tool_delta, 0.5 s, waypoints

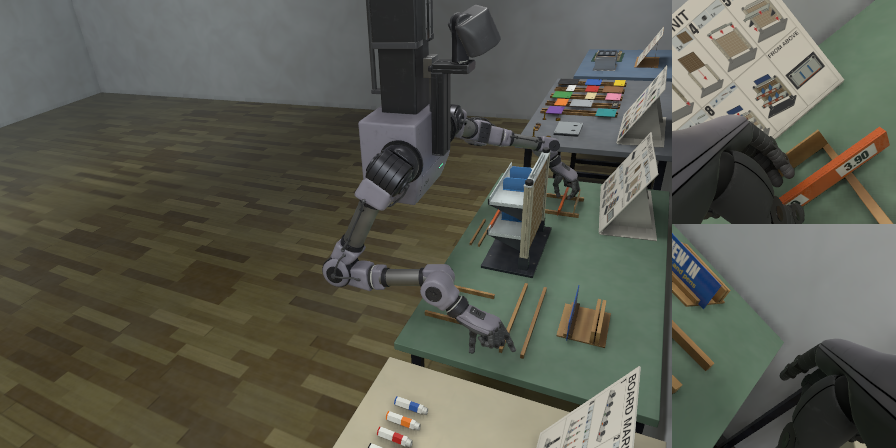R 311 1010 1048, 17 96 -22, 90 -24 -37, 64, tips 15 -7 125, 25 100 126, 5 44 74, -11 41 66, -27 38 59. L 838 1045 1934, -1 100 0, -87 -1 49, 26, tips 15 -26 124, 22 -67 126, 5 -68 125, -11 -40 66, -27 -38 59. Base. Camera 1095, -5 49 87, 99 10 0

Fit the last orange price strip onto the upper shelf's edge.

R500500500t500500500i500500500m500500500r500500499l500500500 L500500511500500500499t500500501i500500500r500500500l500500500 B500500500
